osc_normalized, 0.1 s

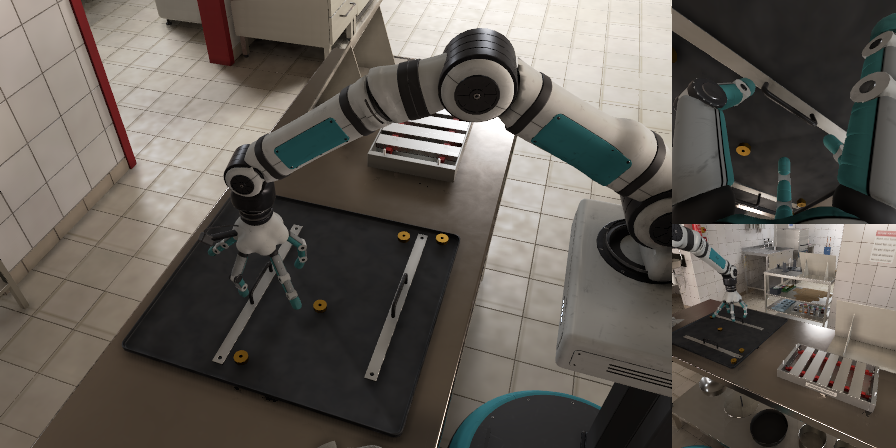R 706 112 65, 0 0 -100, -31 -95 0, 111, tips 0 -64 146, 113 -37 129, 37 52 147, -37 52 146, -112 -36 130. Base. Camera 273 784 933, 28 -67 -69, -94 -35 -4

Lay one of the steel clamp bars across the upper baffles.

[0.000, 0.000, -0.025, 0.000, 0.000, 0.000, -0.42, 0.000, 0.000, 0.000, 0.000, 0.000, 0.000, 0.000, 0.000, 0.000, 0.000, 0.000, 0.000, 0.000, 0.000, 0.000, 0.000, 0.000, 0.000]
